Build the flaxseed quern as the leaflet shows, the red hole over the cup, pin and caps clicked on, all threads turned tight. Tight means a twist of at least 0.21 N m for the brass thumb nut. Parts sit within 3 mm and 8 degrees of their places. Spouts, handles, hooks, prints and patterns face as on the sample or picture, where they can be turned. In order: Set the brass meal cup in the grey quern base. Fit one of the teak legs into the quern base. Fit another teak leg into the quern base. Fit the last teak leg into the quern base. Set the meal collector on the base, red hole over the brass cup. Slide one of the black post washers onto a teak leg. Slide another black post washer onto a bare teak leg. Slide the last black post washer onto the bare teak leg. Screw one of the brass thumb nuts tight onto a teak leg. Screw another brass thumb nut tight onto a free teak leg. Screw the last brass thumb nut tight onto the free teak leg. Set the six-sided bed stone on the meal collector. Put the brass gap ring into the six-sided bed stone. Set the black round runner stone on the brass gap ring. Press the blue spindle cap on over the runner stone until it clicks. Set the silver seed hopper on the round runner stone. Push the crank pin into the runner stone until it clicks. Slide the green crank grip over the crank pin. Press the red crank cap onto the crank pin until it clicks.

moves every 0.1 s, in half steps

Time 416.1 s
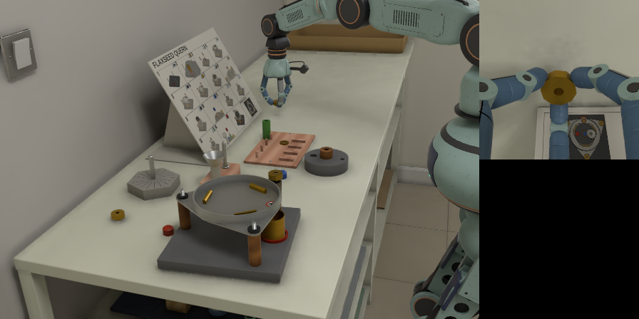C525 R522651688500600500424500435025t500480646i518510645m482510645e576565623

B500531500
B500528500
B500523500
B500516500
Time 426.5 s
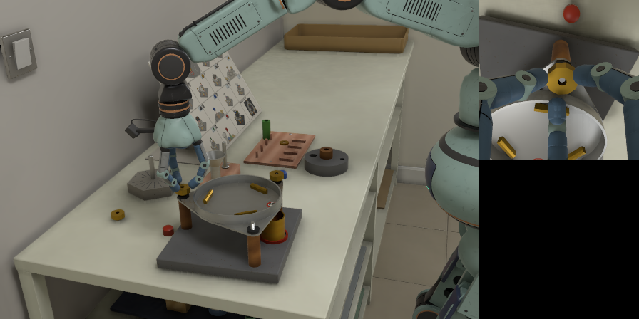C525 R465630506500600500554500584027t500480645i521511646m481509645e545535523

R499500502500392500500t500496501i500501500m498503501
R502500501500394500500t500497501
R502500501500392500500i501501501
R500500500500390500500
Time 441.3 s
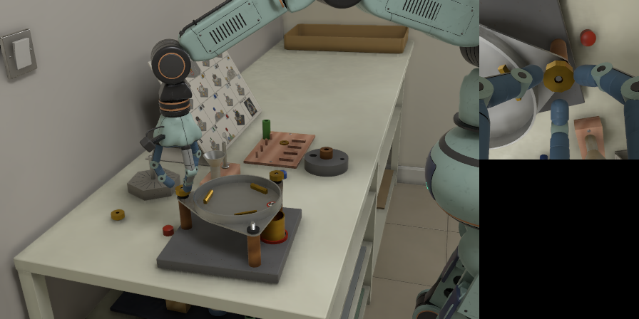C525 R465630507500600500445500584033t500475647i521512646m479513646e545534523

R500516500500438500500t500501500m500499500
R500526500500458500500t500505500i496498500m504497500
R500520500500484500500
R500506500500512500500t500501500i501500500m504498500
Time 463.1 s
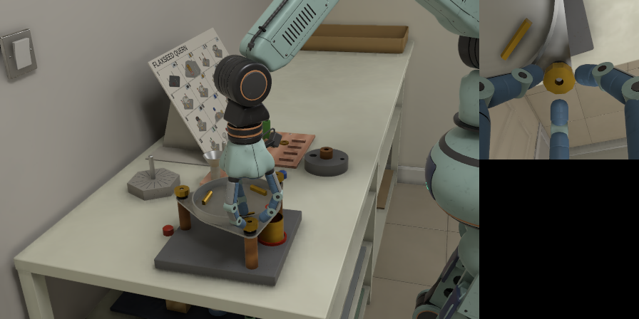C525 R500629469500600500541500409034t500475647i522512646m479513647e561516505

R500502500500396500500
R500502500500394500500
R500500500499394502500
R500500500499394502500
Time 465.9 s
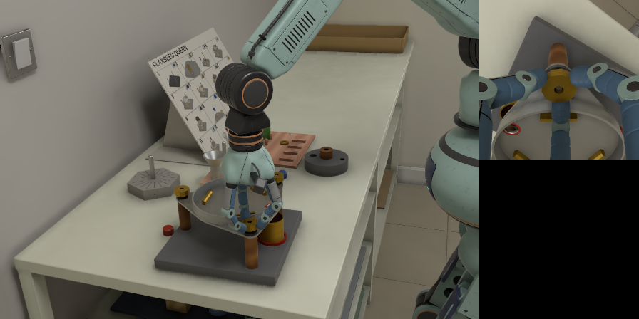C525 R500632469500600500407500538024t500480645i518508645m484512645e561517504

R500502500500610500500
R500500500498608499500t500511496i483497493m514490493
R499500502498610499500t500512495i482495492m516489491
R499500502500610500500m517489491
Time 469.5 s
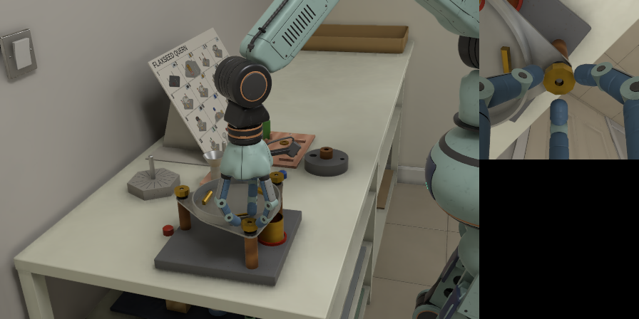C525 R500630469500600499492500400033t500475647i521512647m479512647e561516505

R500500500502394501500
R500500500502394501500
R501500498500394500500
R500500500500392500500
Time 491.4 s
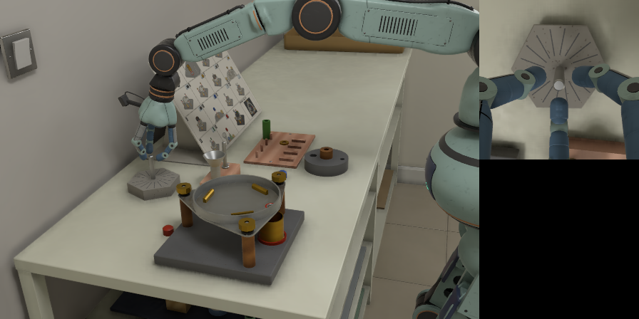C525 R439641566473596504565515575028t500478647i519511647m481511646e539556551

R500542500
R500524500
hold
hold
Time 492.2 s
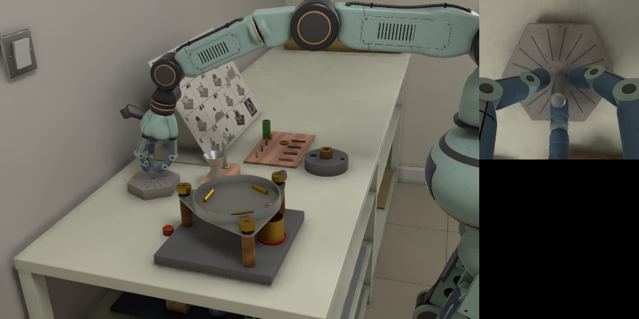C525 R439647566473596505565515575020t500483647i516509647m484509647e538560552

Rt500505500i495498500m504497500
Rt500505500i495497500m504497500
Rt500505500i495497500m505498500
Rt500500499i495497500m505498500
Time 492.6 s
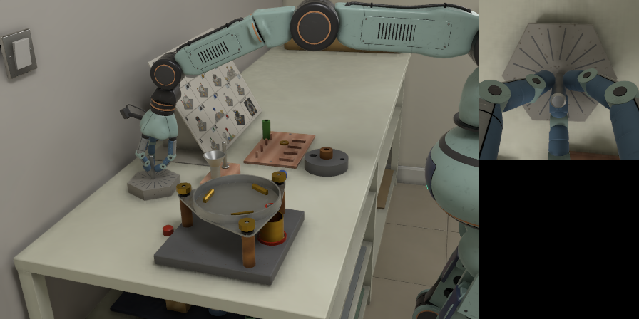C525 R439647566473596504565515575010t500487647i511506647m488507647e538560552

Rt500504498i494497497m505497497
Rt500512494i485492490m514492491
Rt500519490i478488483m521488484
Rt500520489i477487482m523487483
Rm522487484
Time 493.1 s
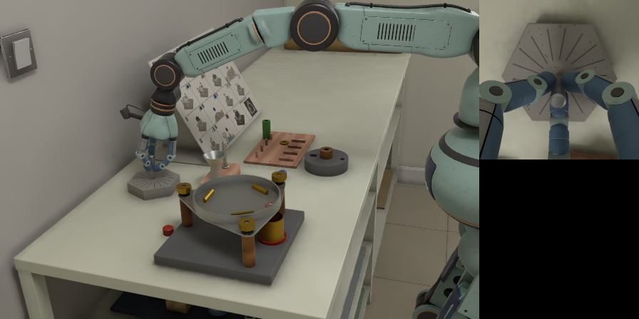C525 R439647566473596504565515575006t500489646i509505647m490506646e538560552

Rt500518489
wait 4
R500496500
R500486500
R500472500
R500464500
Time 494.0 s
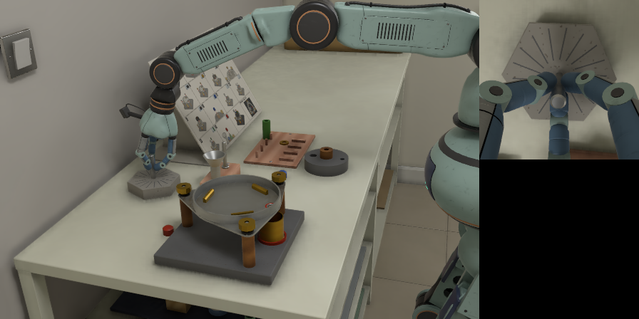C525 R439646566474596504565514575006t500489646i509506646m490506646e538560552

R500462500
R503466499
hold
hold
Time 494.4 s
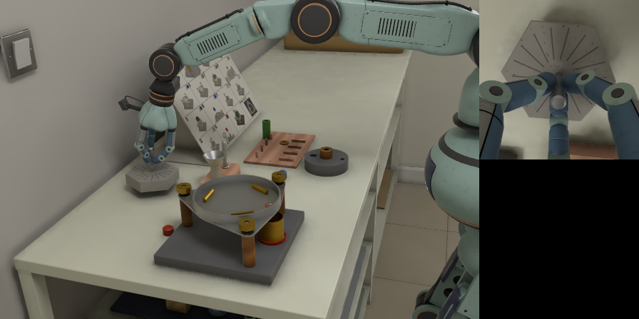C525 R439641566473596505565515575006t500489646i508506646m489506646e539556551

hold
R523464472500490500500i479485483m522486483
R543440444501480498500
R553422431504474497500i478486483m523487483
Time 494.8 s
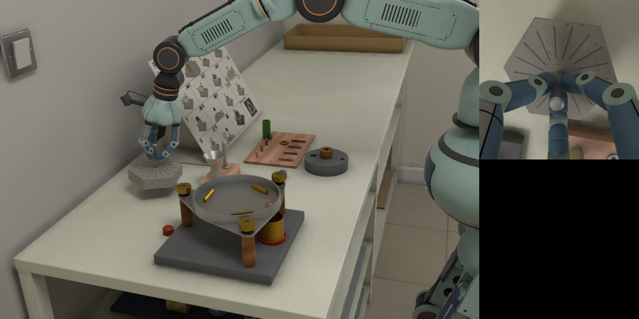C525 R444635559473596503558514581006t500489646i508506646m489505646e541545549

R554432432503470495500
R552432435500466496500
R552434435500466496500
R553434434500466496500
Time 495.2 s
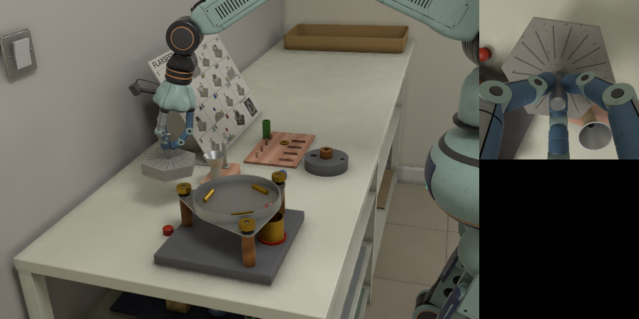C525 R455623544476597498536511592006t500489646i508506646m489505646e548526543

R554436432500466496500
R554440432499466497500
R554444432499468497500
R555450430499468497500
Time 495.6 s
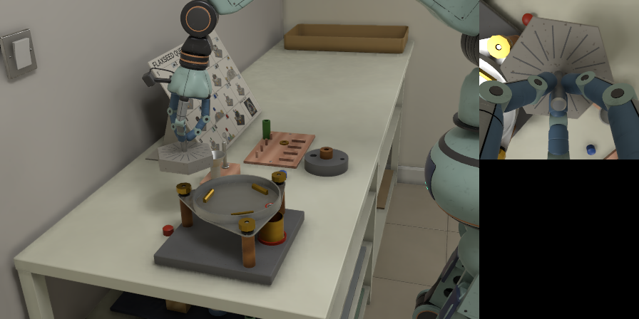C525 R466612529479598493512510599006t500489646i508506646m489505646e557513538

R558454425498466499500
R559464423498466499500
R559472423498466499500
R556488421498466499500
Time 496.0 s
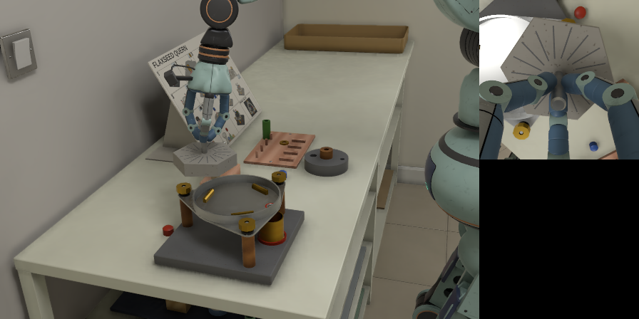C525 R477607514482598488490510599006t500489646i508506646m489505646e565503532

R552502424497468501500
R540512440497478501500
R527514460498488499500
R514506483
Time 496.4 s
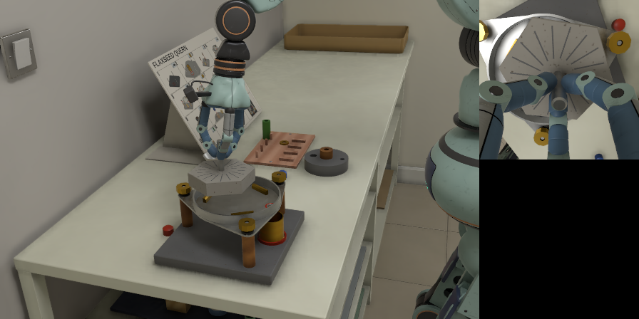C525 R487611500484597484472511595006t500489646i508506646m489505647e568502527

R505496496500498500500
hold
hold
Ri479485483m524489483
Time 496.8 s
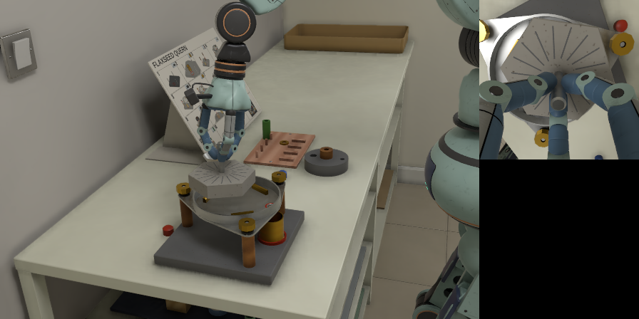C525 R487611499484597484472511595006t500489646i508506646m489505647e568502527

hold
R503488504
hold
R503488502
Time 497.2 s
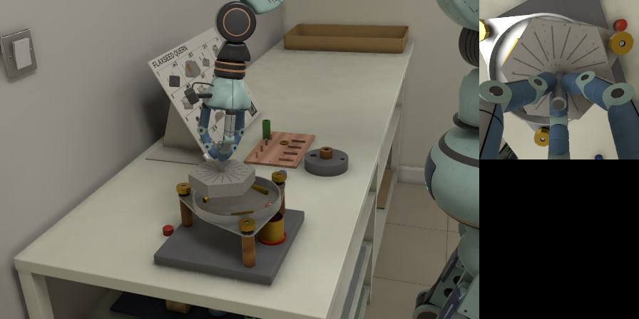C525 R487611500484597484472511595006t500489646i508506646m489506646e568502527

hold
hold
R521506500503498499500
R536522497506496497500
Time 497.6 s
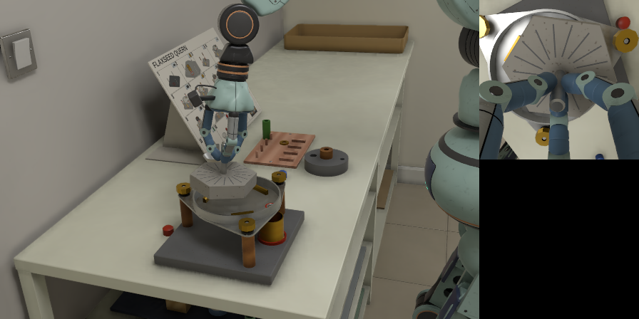C525 R488612500485598485471511595006t500489646i508506646m489506646e568501527

R533524498505498496500
R521516500
R509508500
R503506502
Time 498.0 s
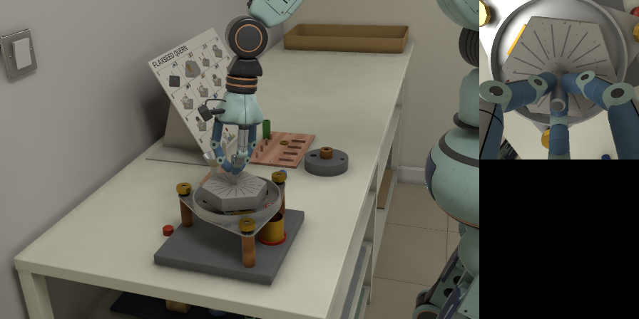C525 R493618499487598486471509595006t500489646i508506646m489506646e568502525

R502506501501498498500
R504504500
R502500501500500500500
hold
hold
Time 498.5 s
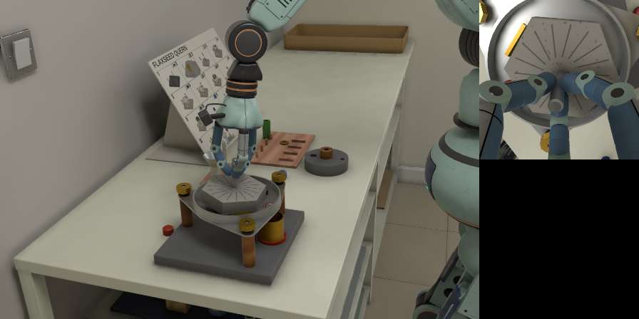C525 R493620499487598487470509595006t500489646i508505646m490506646e566503525

R502488501m523487483
R503480499
R503478499
R504478500
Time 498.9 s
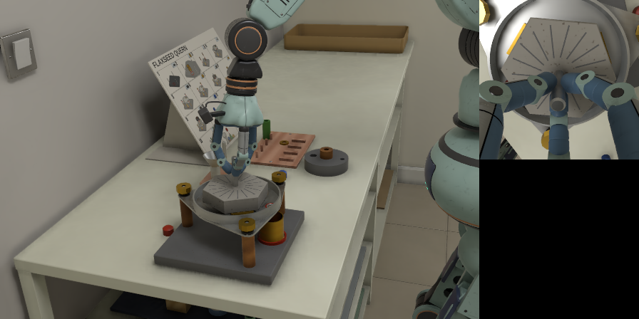C525 R493619499487598487470509595006t500489646i508506646m489506646e567502525

hold
hold
hold
R502494501
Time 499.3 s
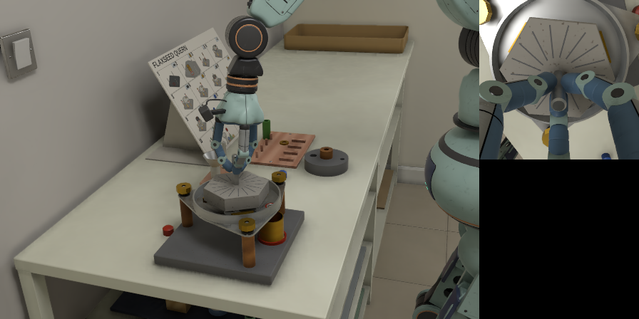C525 R493618499487598487470509595006t500489646i508506646m489506646e568502525

R502498501500502500500
R501502503
R502502501
R502500501
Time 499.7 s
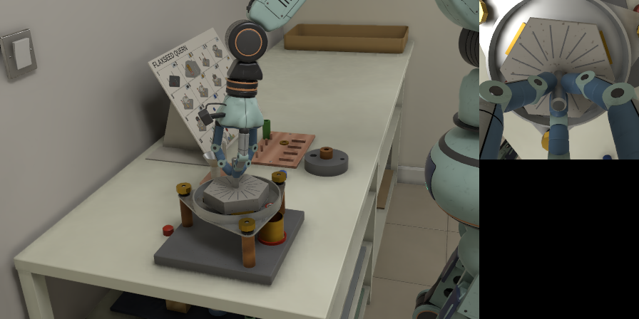C525 R493621499487598487471509595006t500489646i508506646m489506646e567503525

R502498501
hold
hold
R502500501t500514492i483489488m518490488
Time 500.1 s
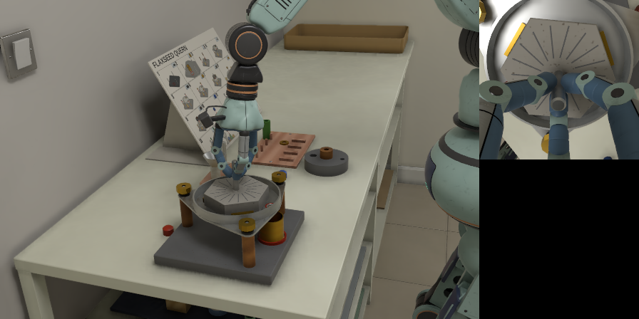C525 R493622499487598487471509595006t500489646i508506646m489506646e566503525

Rt500505498i494496497m506496497
Rt500499500i501501500m499501500
R500498500t500497500i503501500m497502500
Rt500495499i504502499m496502499
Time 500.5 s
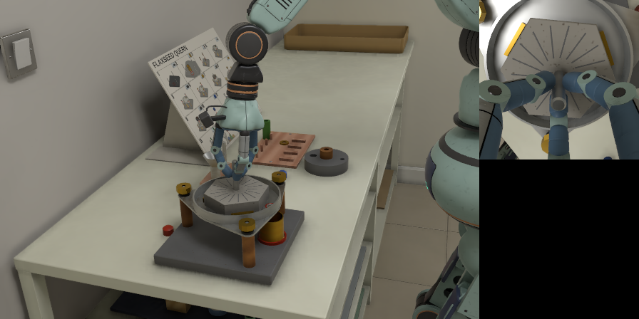C525 R493621499487598487471509595011t500487647i510507647m487507647e566503525

Rt500492499i508504499m494504499
Rt500494500i507503500m496503500
hold
hold
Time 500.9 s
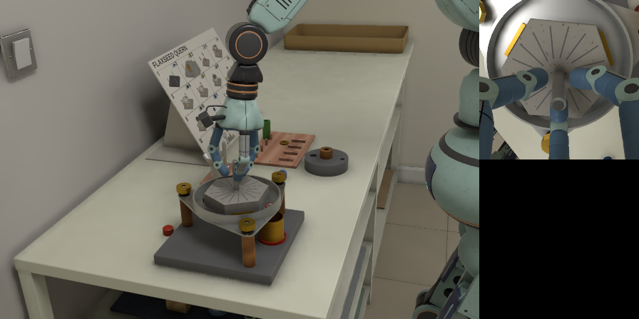C525 R493621499487598487471509595023t500480646i516510646m483510646e566504525

hold
R500496500
R500470500
R500446500
R502450501
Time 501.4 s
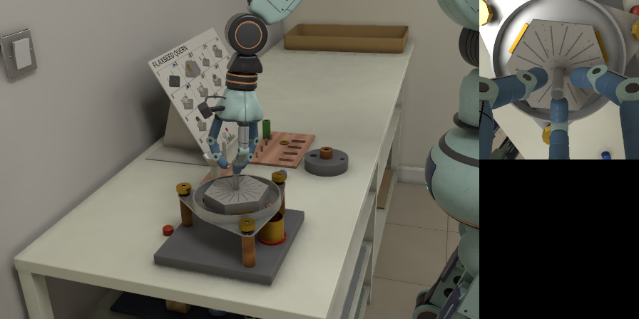C525 R493615499487598487471509595024t500480646i517510646m482510646e569501526

R502468501
R500484500
hold
hold
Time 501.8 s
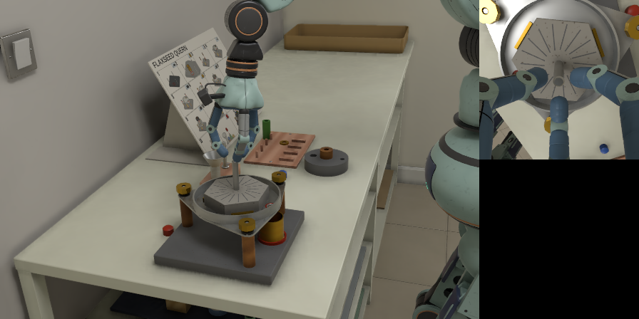C525 R493611500487598487471509595024t500480646i517510646m482510646e571499526

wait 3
R498502499
hold
R498500499
hold
hold
Rt500500501
Rt500491503i508504503m493504503
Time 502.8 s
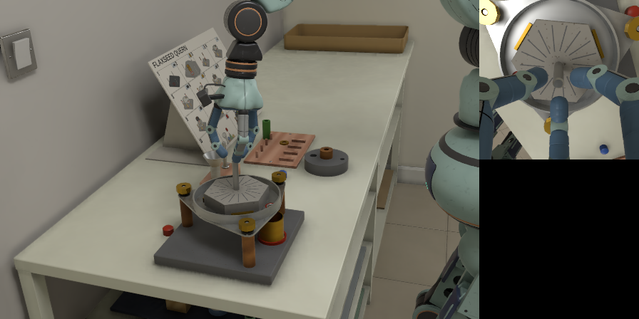C525 R493611499487598487471509595024t500480646i517510646m482510646e570499526

Rt500473506i525514506m475514506
Rt500453503i542525503m458524503
Rt500452498i545526497m455526497
Rt500464494i533519494m467519494
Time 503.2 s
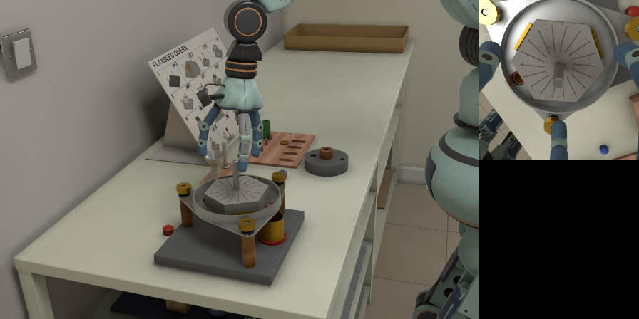C525 R493611499487598487471509595122t500430650i560534650m440534650e571499526

Rt500481495
Ri507504498
hold
R506500506t500505501i495497500m505497500
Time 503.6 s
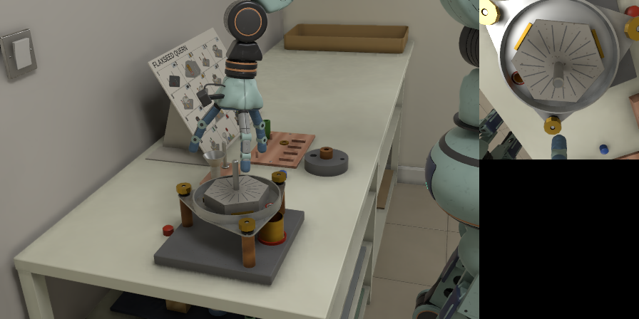C525 R493611499487598487471509595142t500418646i571541647m429541647e571499526

R534494528502494501500t500517500i489494500m510494500
R566488558504486500500t500514500m510494500
R578490574505480498500t500509499i491495499m509495499
R575496583505478498500t500504499i491495499m509495499
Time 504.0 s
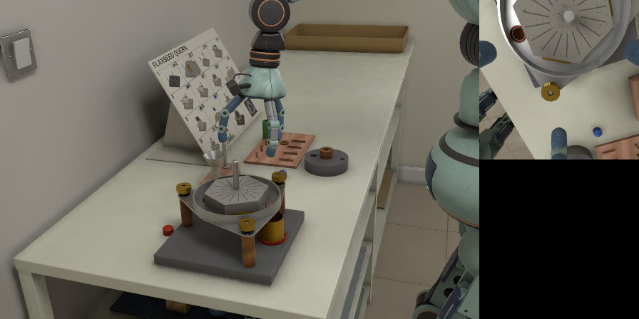C525 R505609510488599488462507592121t500433647i560535647m440534647e579493531

R566504587507476499500t500503500i490494500m510495500
R561508592507476499500t500504500i489494500m511494500
R555512595506478497500t500506500i489494500m511494500
R549516596506478497500t500508500i489494500m510494500
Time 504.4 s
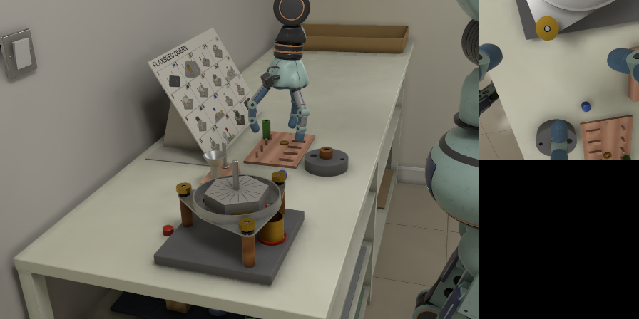C525 R518611530490599490447503585099t500438647i547527646m453528647e587488538

R541520599506478497500t500509500i489494499m510494499
R537524598506478497500t500509500i490494495m510494495
R533526601505478498500t500508500i490494491m510494491
R527530602507480499500t500508500i489493488m512493488
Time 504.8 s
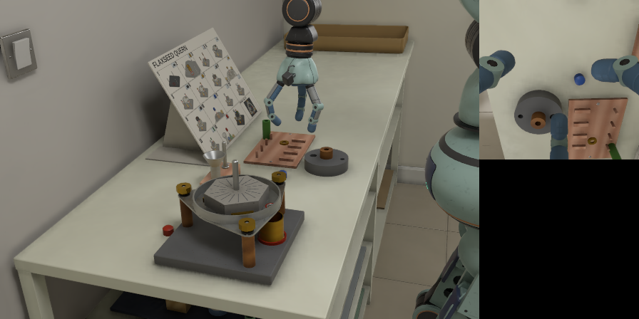C525 R527616554493599492432501573068t500450647i533519640m467519640e588488546

R523534602506480497500t500511495i490494490m510494490
R519534600506480497500t500512492i492495494m508495494
R514538602505480498500t500512489i497499498m502498498
R510540602505480498500t500513490i498499500m502498500
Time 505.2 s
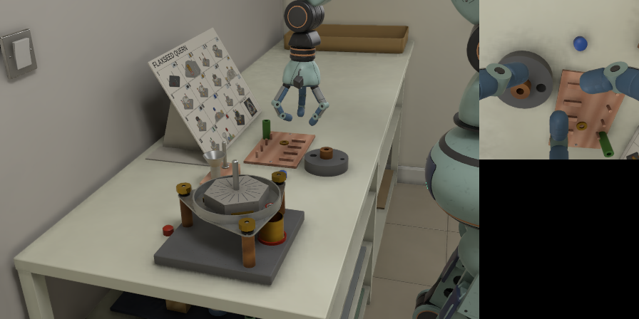C525 R531624577495600494422500562045t500465637i524514632m475514633e584492556

R505542601505480498500t500510493
R503546600505482498500t500505500i498499499m503499499
R500550598505482498500t500499503i492495496m508496496
R494550597505482498500t500496501i499500500m501500500
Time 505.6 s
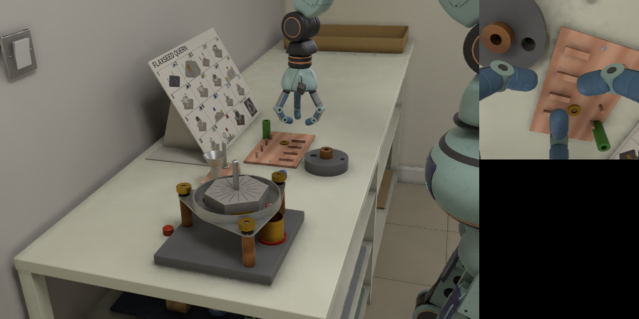C525 R532635598497600497413499550034t500470636i520512631m480511631e578500569

R488552594505482498500t500500497
R483556591504484497500t500504497i504502502
R478562589504484497500i502501501m498501501
R472562583505484498500
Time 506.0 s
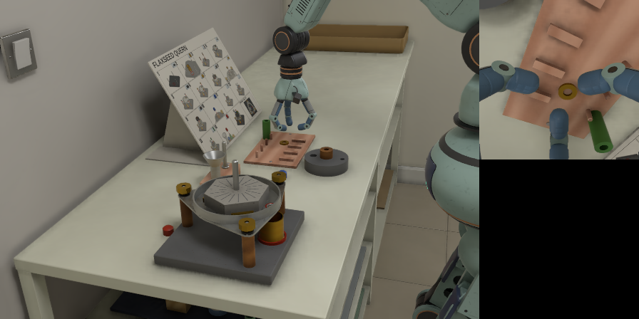C525 R529646616499600498408500540037t500473633i522513632m478513633e571514583

R473552565504488500500
R477540545503492499500
R487522523
R496508507502500501500
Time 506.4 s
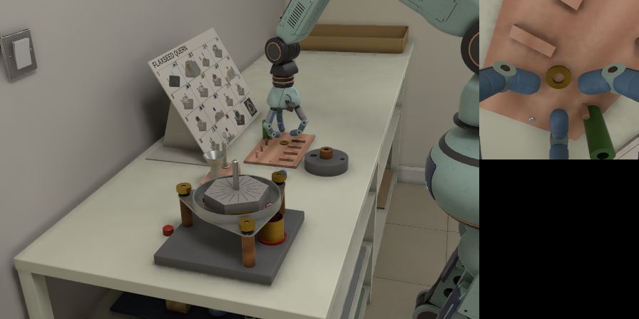C525 R524655627500600499406500534036t500474633i523513633m477513633e567525589

hold
hold
R497522501
R496542503
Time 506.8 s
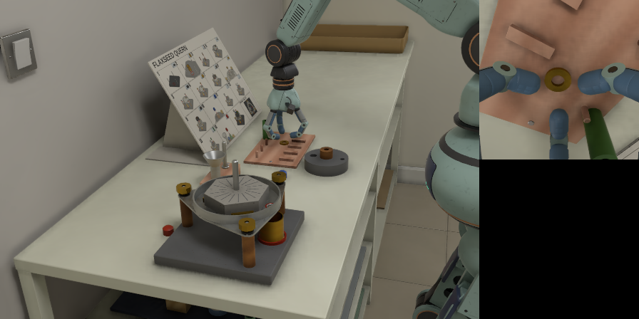C525 R524658627500600500406500534036t500474633i523513633m477513633e567527589

R499540502
R500520500
R500506500502500501500
R500502500
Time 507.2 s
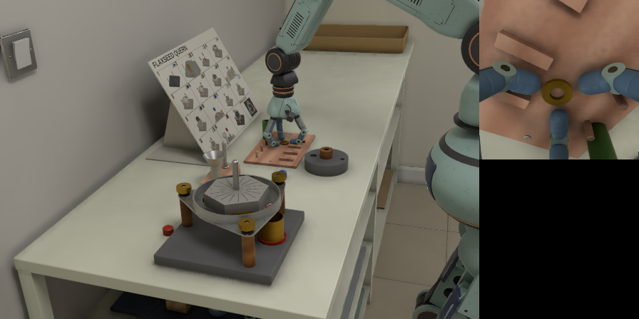C525 R524662627499600500406499534036t500474633i523513633m477513633e565530591

hold
Rt500506500i495497500m505497500
Rt500501499i499499499m502499499
Rt500503499i496497498m504498498
Rt500502499i496497498m504498498
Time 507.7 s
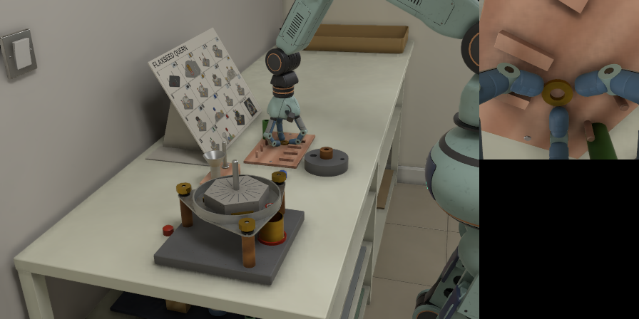C525 R524662627500600500406499534030t500477632i520512632m480511632e565531591

hold
hold
Rt500502499i498499499m502499499
Rt500503501i498499502m502499502
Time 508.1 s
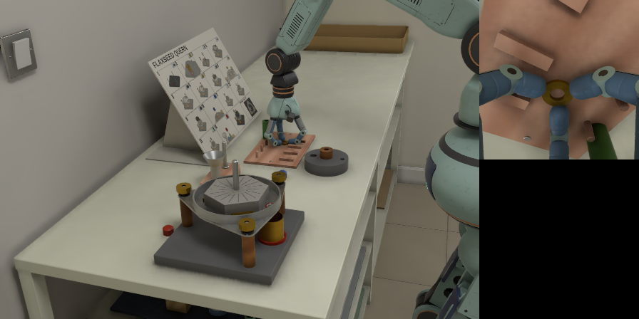C525 R524662627499600500406499534023t500479631i516509630m484509630e565531591

hold
Rt500498501i498499502m498501502
R500500500t500500499i499500499m501499499
R500490500t500502498i497499497m503498497
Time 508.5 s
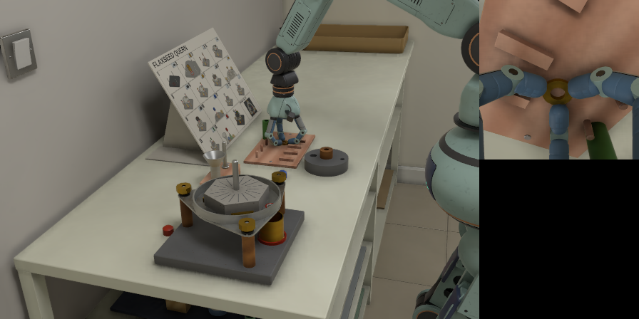C525 R524662627499600500406499534022t500479632i515508632m484509632e565530591

R500478500i498499498m504498498
R500474500t500504499i497498498
R500480500i497498499
R500488500m503497498
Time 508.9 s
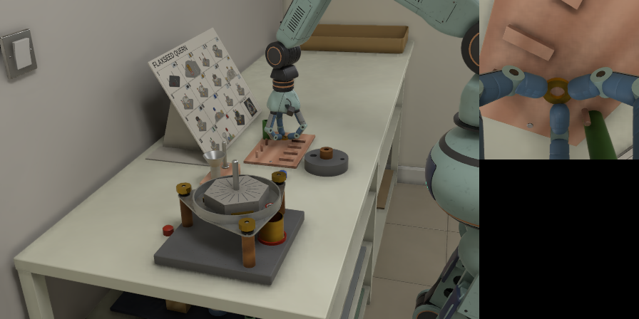C525 R524657627499600500406499534021t500480632i515509631m485509632e566527590

hold
hold
hold
R494484458t500502499i498499498m502499499
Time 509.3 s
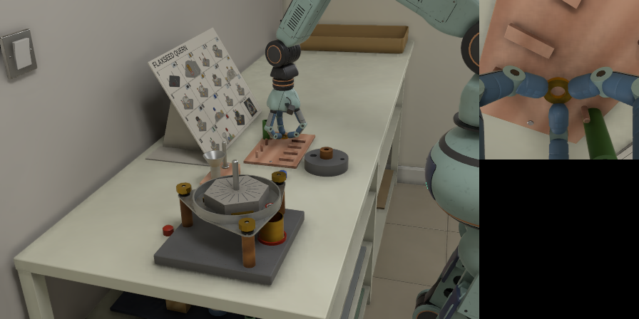C525 R524656627499600500406499534021t500481632i515509632m484509632e567527589

R486466414
R483458399
R483460399
R482460401i497498499m503499499
